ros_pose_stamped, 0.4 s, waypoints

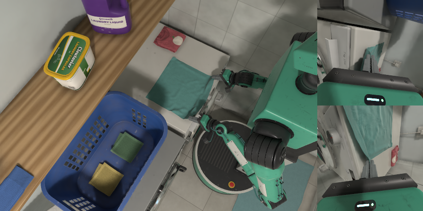R 371 -197 46, 77 -2 -63, 63 3 77, 2. L 376 107 49, 86 -2 -51, 51 -2 86, 2. Base. Camera 293 577 1403, 19 -31 -93, -87 -49 -2
right_pose: {position: {x: 0.3706, y: -0.1974, z: 0.0462}, orientation: {x: 0.632, y: 0.646, z: 0.291, w: 0.314}}
right_gripper: {position: 0.0019}
left_pose: {position: {x: 0.3762, y: 0.1065, z: 0.0489}, orientation: {x: 0.623, y: 0.604, z: 0.349, w: 0.353}}
left_gripper: {position: 0.0019}
base: {forward: 0.0000, left: 0.0000, turn_left: 0.000}

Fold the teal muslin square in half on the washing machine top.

right_pose: {position: {x: 0.3984, y: -0.2001, z: 0.0758}, orientation: {x: 0.646, y: 0.667, z: 0.250, w: 0.274}}
right_gripper: {position: 0.0000}
left_pose: {position: {x: 0.4021, y: 0.1054, z: 0.0793}, orientation: {x: 0.651, y: 0.629, z: 0.300, w: 0.300}}
left_gripper: {position: 0.0000}
base: {forward: 0.0000, left: -0.0002, turn_left: 0.000}
